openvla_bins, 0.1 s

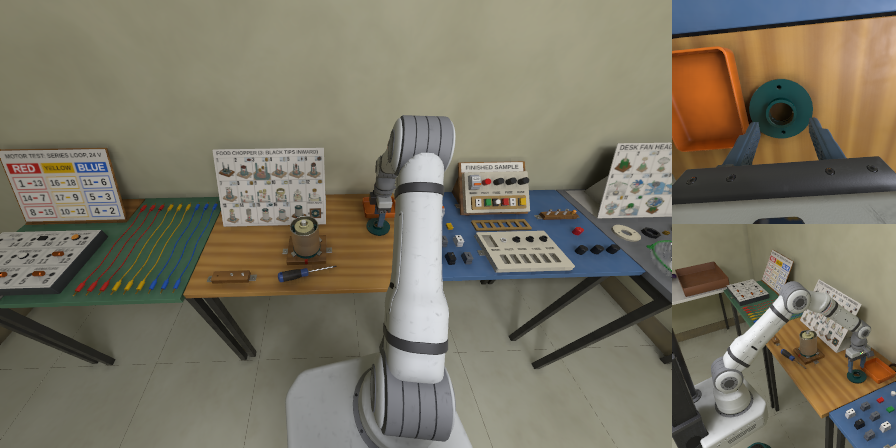R 167 -26 939, 0 71 70, 3 70 -71, 60. Base. Camera 710, 0 -71 -71

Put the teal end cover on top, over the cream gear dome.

128 128 128 128 128 128 138 128 128 128
